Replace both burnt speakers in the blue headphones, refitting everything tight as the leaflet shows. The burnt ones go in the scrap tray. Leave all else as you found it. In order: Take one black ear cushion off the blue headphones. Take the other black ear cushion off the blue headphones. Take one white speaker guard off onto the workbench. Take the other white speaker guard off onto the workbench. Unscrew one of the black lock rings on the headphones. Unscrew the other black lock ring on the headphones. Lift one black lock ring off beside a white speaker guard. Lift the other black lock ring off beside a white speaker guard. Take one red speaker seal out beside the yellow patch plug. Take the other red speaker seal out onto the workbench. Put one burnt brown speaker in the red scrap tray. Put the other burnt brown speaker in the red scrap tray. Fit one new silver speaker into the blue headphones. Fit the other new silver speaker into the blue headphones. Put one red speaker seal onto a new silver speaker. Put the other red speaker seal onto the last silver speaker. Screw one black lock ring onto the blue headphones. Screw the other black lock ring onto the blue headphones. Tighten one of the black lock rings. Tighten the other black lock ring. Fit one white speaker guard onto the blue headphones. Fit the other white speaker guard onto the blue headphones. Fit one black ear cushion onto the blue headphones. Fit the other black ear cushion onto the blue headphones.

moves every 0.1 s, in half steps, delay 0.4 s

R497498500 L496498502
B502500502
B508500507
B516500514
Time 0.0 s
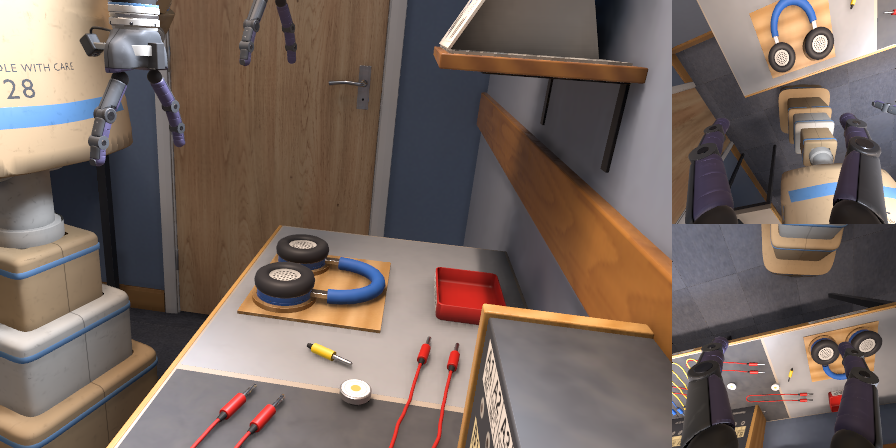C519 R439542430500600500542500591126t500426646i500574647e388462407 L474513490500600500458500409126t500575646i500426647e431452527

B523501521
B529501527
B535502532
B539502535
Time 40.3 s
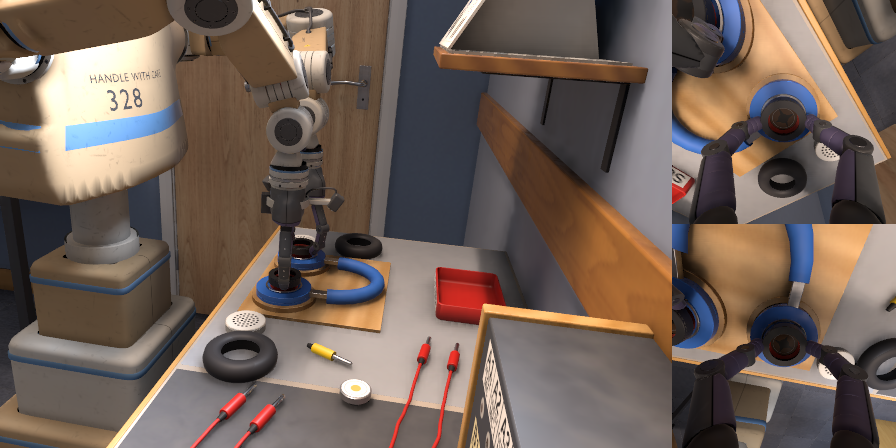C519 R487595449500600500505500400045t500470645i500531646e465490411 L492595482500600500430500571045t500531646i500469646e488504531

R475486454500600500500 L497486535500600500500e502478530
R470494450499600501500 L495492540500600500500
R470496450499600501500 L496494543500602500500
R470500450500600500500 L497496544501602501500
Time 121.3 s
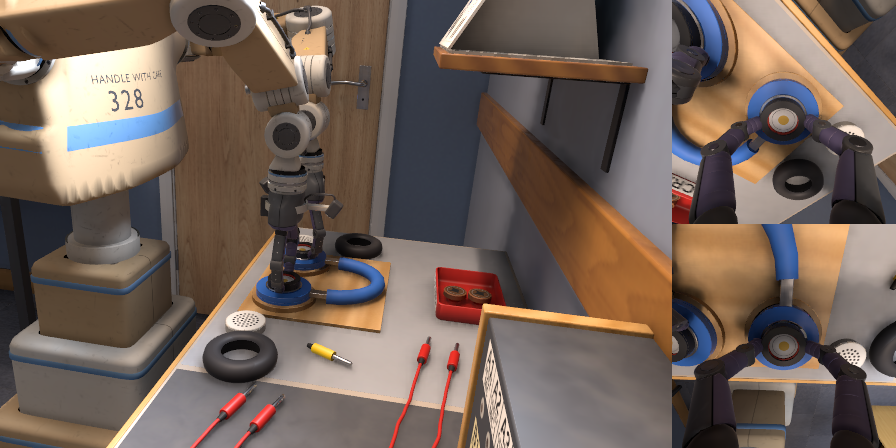C519 R487596449500600499476499403045t500469646i500530646e466493410 L492596483501600500453501588045t500530645i500468646e488503531

R497498500501616499500 L497498503503616500500
R499498499501614499500 L497498503503612500500
R499498499499614499500 L497498503501614499500e490478485
R499498499499614499500e500508500 L497498503501614499500
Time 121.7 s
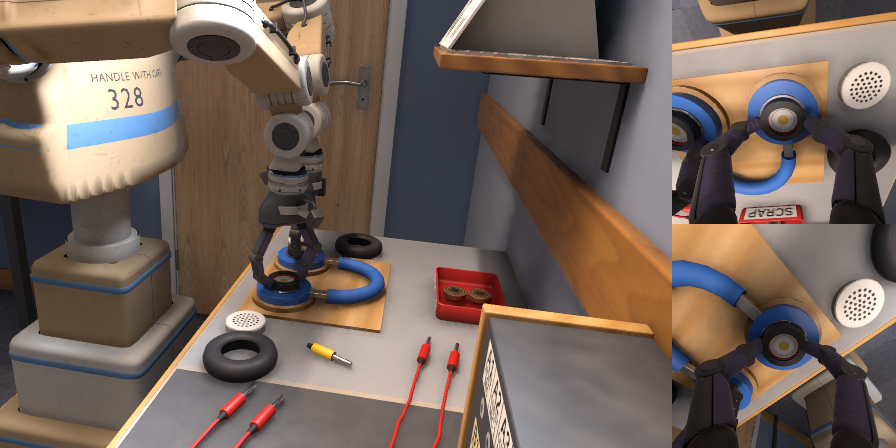C519 R487597449500600500412500452045t500469646i500530646e467498407 L492596483501600499534500594045t500530646i500468646e487498529

R499498499499616499500 L497498503503616500500e493488487
R499498499500616497500e500496500 L499498504503614500500e498500496
R500498497499614499500e500496503 L499498504501612499500
R500498497499616499500e500494503 L499498504500616497500e500500500
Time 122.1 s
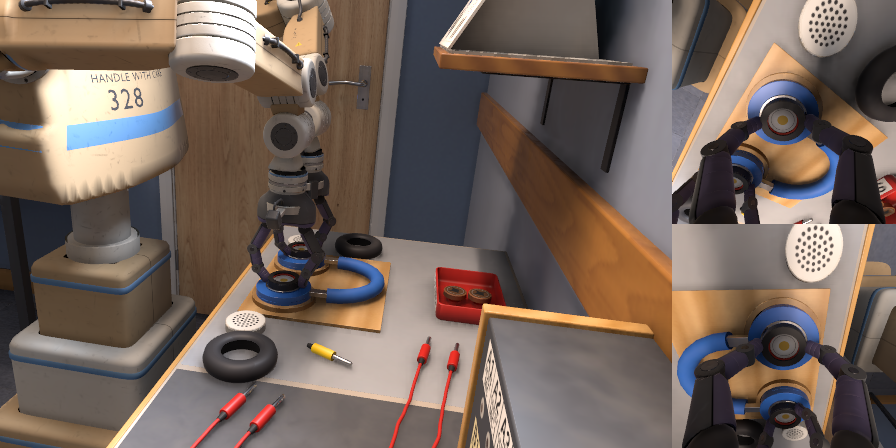C519 R486597449499600500405499531045t500469646i500530646e467504405 L492596482500600499592500540045t500530646i500468646e485493526

R500498497499616499500t500530488i500457481 L499498504500616497500e501504501
R497498497499614499500e500500500 L499498504500614500500e501506501
R497498497499614499500e500500503 L497498503500614500500e501504501
R497498497497616500500e500498506 L497498503501616499500e501502501
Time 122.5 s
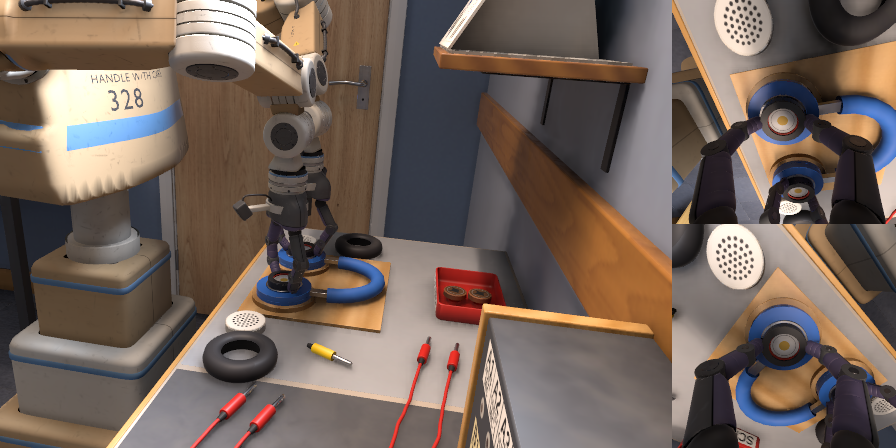C519 R487596449500600500458499591045t500469646i500531646e467503405 L492596482500600500592500460045t500530646i500469646e484491525

R498498496499614501500t500524492i500466488e502502504 L499498501500612497500t500476492i500533488e501504501
R498498496499616501500t500508498i500488498e500500506 L500498503499614499500t500492498i500512497e501508501
R497498497497606500500t500499500i500501500 L499498501500606500500t500501500i500499500
R499498499497568500500t500497500i500503500 L499498501500570500500t500503500i500497500e500500500
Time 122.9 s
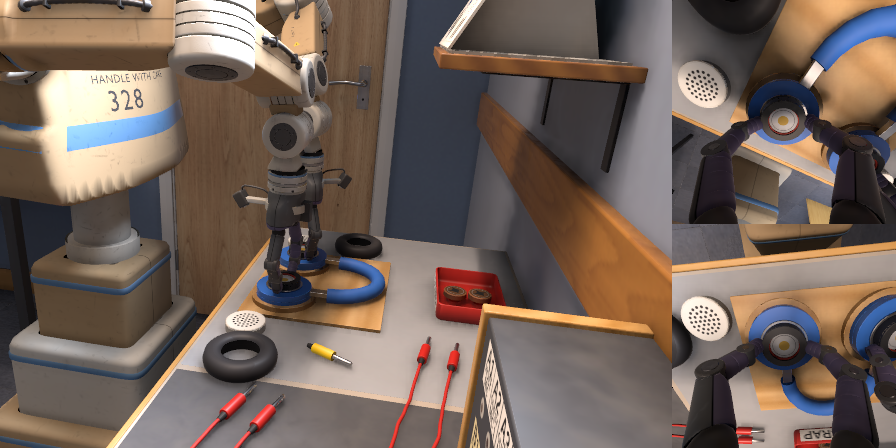C519 R487596449500600501537499593045t500470645i500531646e467503404 L492596482499600500534500406045t500531646i500469646e484491525

R499498499499520501500t500496500i500503500 L499496501500518500500t500504500i500496500
R497498500499460501500t500497500 L499496501499458499500i500497500
R496496502500412500500e499476510 L497498500499412499500i500498500
R496496502500390500500i500501500 L497498500500392500500
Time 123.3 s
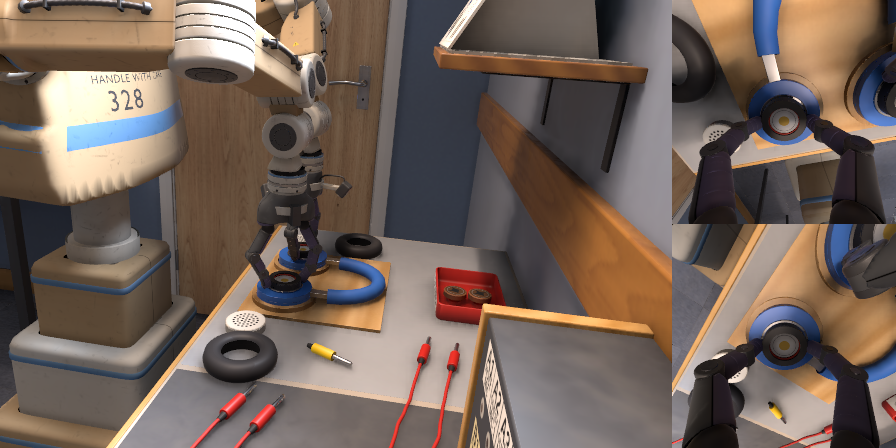C519 R487597449501600500591499541049t500468646i500533646e467504404 L492597483500600501459501409049t500533646i500468646e484491524

R499496501500386500500i500501500 L499498501500386500500
R499498501500386500500t500499500 L499498501500386500500
R499496501500386500500 L497496500500386500500
R497496500500386500500 L497496500500386500500t500501500
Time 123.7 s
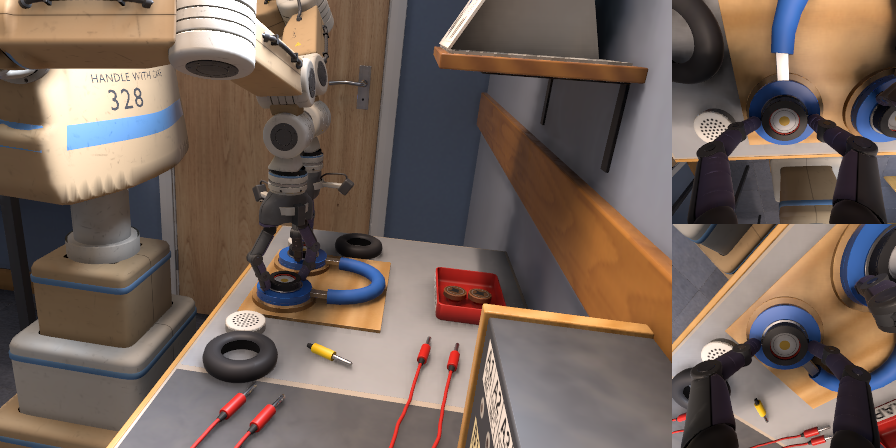C519 R487596448500600500571500570054t500464646i500535646e467503405 L492596483500600500494500400055t500536646i500465646e485493526

R497498500500386500500 L497498500500388500500e504514504
R497498500500384500500 L497498500500384500500
R497496500500386500500 L499498501501384499500
R499496499500388500500 L499498501501386499500
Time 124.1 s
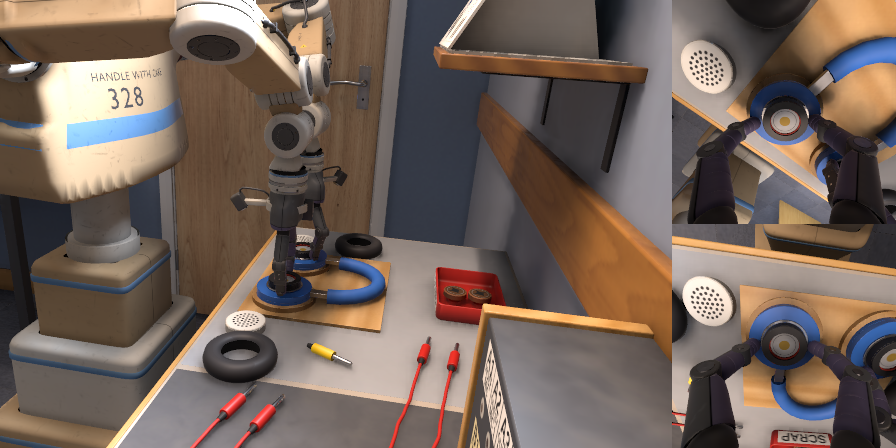C519 R487596449500600500498500600056t500464646i500536646e467498407 L492596483500600500568500427055t500536646i500464646e487498529

R497496500500386500500 L499498501500386500500e503510503
R497498500500386500500e496490507 L497498500500386500500e498496496
R496498499500384500500e499498501 L497496500500386500500
R500496500501388499500e501502499 L499494499500388500500e499500501
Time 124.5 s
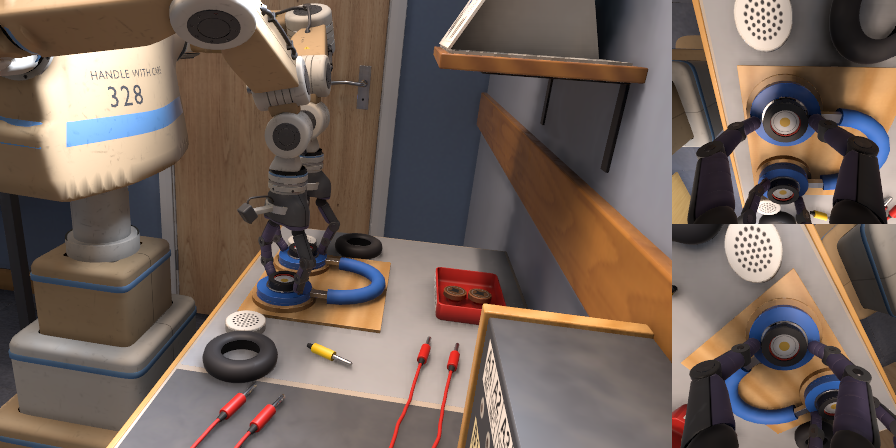C519 R487596449500600500426500567056t500464646i500536646e466493409 L492596483500600500600500501056t500537646i500464646e488502530

R500498500500386500500e501506499 L497498500500386500500e500496494
R497498500500386500500 L497498500500386500500e497496497
R497496500500384500500e500500500 L497498500500384500500e500500497
R497496500500384500500 L499498501500384500500e503506500
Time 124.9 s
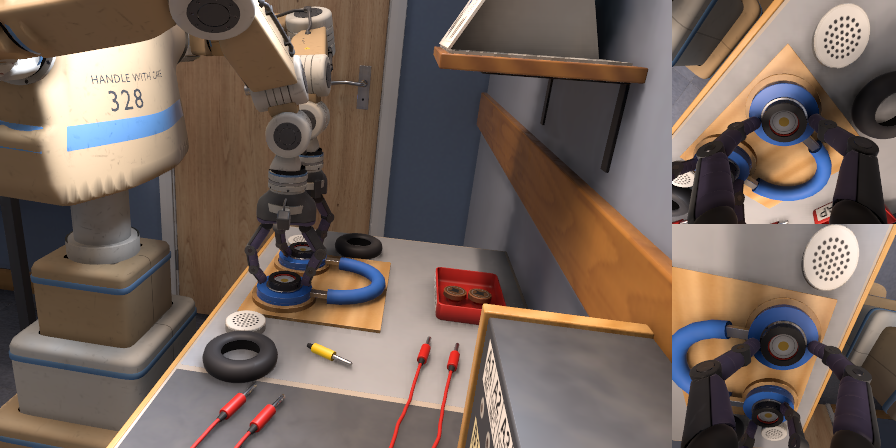C519 R487596449500600500400500491056t500464646i500536646e466491411 L492596483500600500568500573056t500537646i500464646e488503530

R497498500500388500500e501506499 L499496501500388500500e500502500
R497498500501386499500e501506499 L499496501499386499500e501502501
R497498500501394499500t500505500i500495500e501506496 L497498500499392499500t500495500i500505500
R499498499499432499500 L497498500500432500500
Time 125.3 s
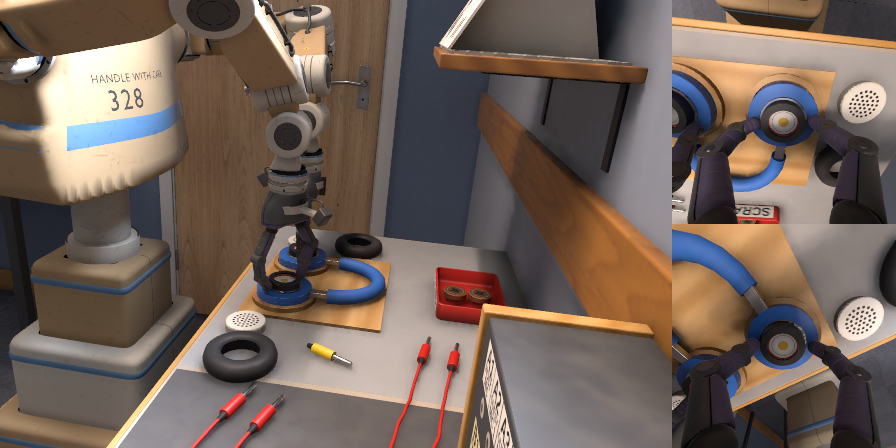C519 R487596449500600500438500421056t500464646i500536646e466490411 L492596483500600500493500600056t500537646i500464646e488503530

R500498500500472500500 Lt500495500
Rt500499500i500499500 L497498500500496500500t500499500i500499500
R497498500t500512498i500481496 Lt500488497i500518496
Rt500526492i500463487 Lt500475492i500536487
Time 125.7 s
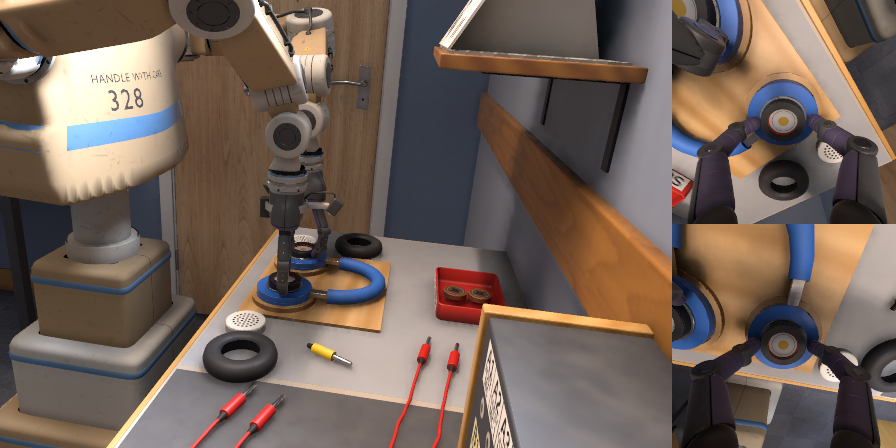C519 R486596449500600500510500401052t500465646i500534646e466491411 L492596483500600500425500567053t500535646i500466646e488504531

Rt500535486i500452476 Lt500465486i500548476
Li500547477
Rt500535486i500452476 Lt500465486i500548476
R497498500500508500500t500534487i500453477 L499498501500508500500
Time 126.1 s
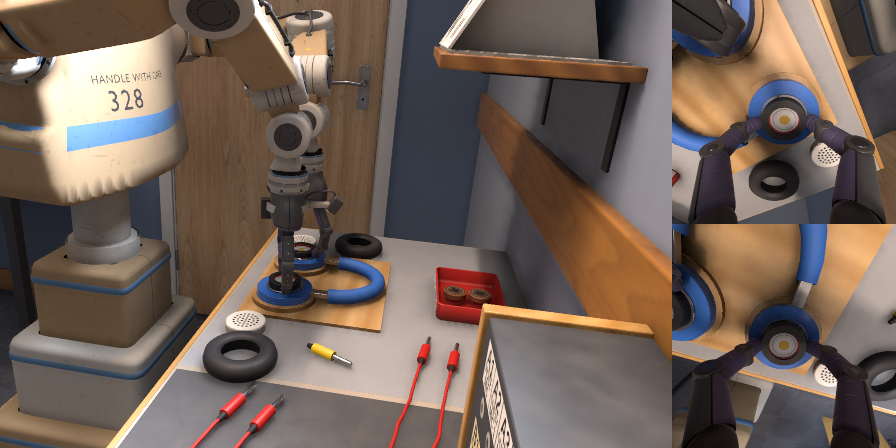C519 R487596448500600500516500401047t500468646i500531646e465490411 L492596483500600500422500563047t500532646i500468646e488505531

R497498500500544500500t500533487 L499498501500546500500
R499498499500586500500 L497498500500586500500
R499498499500608500500i500454478 L497498500501608499500e497476489
R499498499501614499500 L497498500501612499500
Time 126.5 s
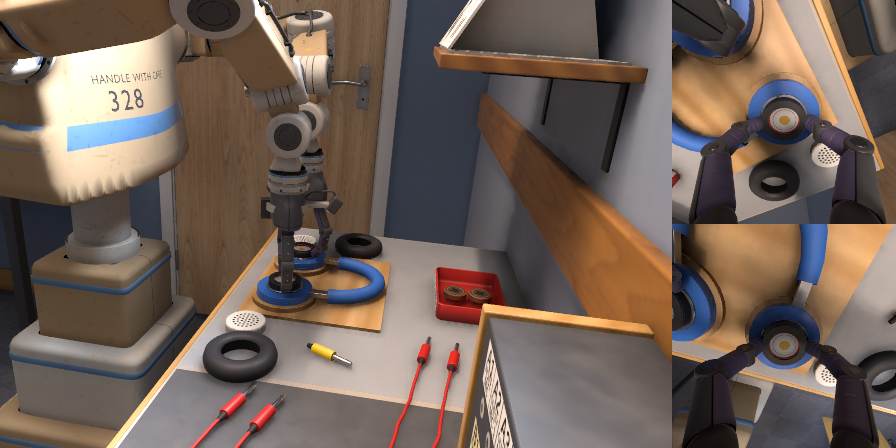C519 R487596449500600500515500401045t500469645i500531646e466491411 L492596483500600500423500563045t500531645i500469646e488505531

R499498499501614499500 L497498503500614500500
R499498499500614500500 L497498503501612501500e494474492
R499498499500614500500 L497498503501614501500
R499498499500614500500 L497498503501614499500
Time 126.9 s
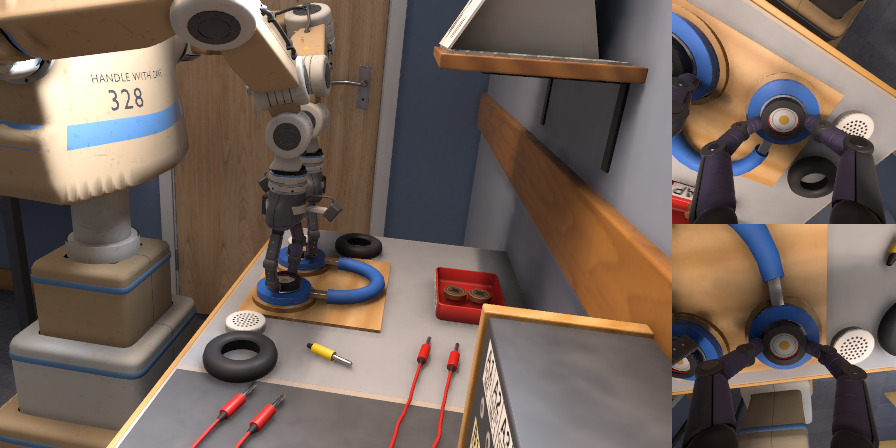C519 R487596449500600500456500410045t500469645i500531646e466494410 L492596482501600500473500596045t500530645i500469646e488502530

R499498499500614500500 L497498503501612499500
R499498499499616499500 L497498503501614499500e490474485
R497498497499612499500e503506497 L499496504503614500500
R497498497499614499500 L499498504501614499500e496490493
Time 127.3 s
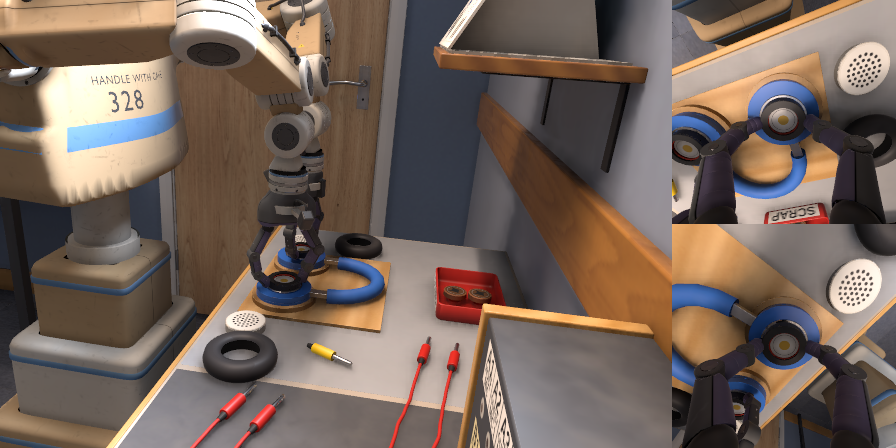C519 R487596449500600500405500469045t500469645i500531646e467499407 L492597482500600500550500586045t500530645i500469646e486497528

R497498497499614499500e500498500 L499498504500614500500e501504501
R499498499499614499500 L497498506500612500500
R499498499499612499500e500498500 L499496504501612499500e500502497
R497498497499606499500 L499498504501606499500
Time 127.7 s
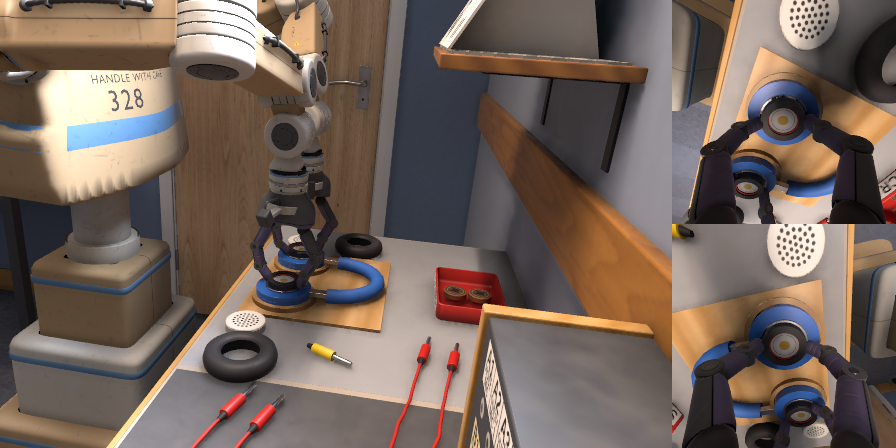C519 R487596449499600500412499548045t500469645i500531646e467503405 L492596482500600500598500522045t500530645i500469646e484491525

R497498497499568499500 L499498504501568499500
R497498497499526499500 L499496504501526499500
hold
Rt500532488i500454479
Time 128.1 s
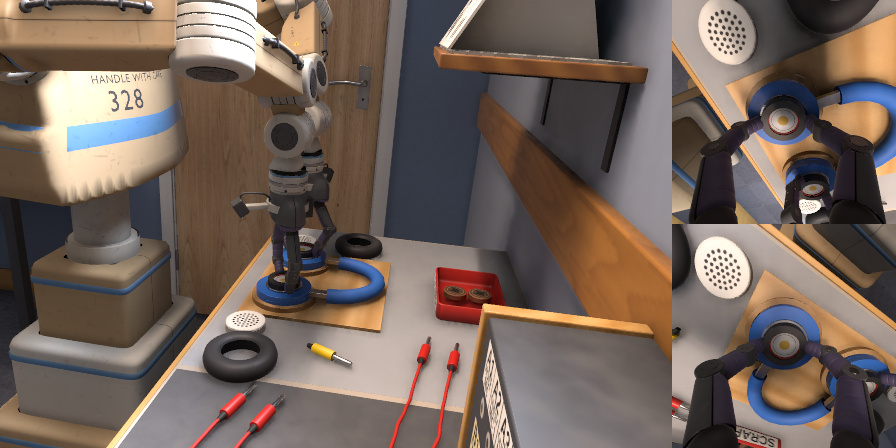C519 R487596449500600500475499597045t500469645i500531646e467504405 L492597482500600500583500445045t500531645i500469646e484491525

R497498497497502500500 L499496504499500499500
R497498497497514500500e500494506 L499496504499512499500e506510508
R497498497499526501500e503490506 L499496504500526500500
R497498497497532500500e500488506 L499498504500532500500e504508504
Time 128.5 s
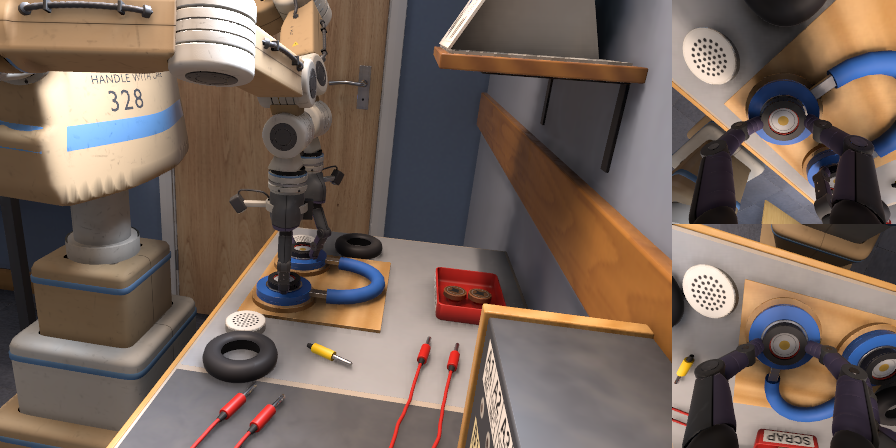C519 R487597449500600501495499600045t500470645i500531646e467505404 L492597482500600501570500429045t500531645i500469646e483490524

R497498497499534499500t500531488i500455479 L497498503500534500500
R497498497499534499500i500455480 L497496503500532500500
R499498499497534500500t500530489 L497496503501534499500e501502501
R499498499497534500500 L497498503500534497500t500466487i500547477
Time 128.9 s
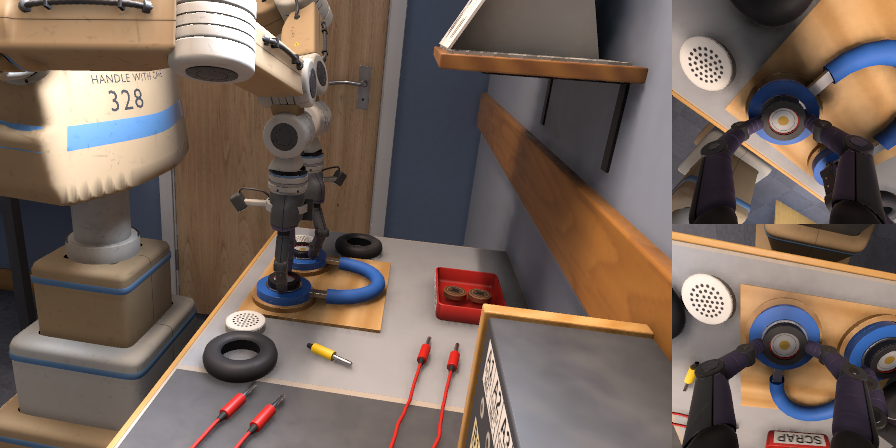C519 R487597449500600501507499600045t500470645i500531646e467504404 L492597482500600500561500421045t500531645i500469646e484491525

R499498499497534500500e500496508 L499498504499534499500
R499498499499534501500e500488508 L499496504500534500500
R499498499499534501500 L497496503500534500500
R499498499499526499500 L497498503500526500500
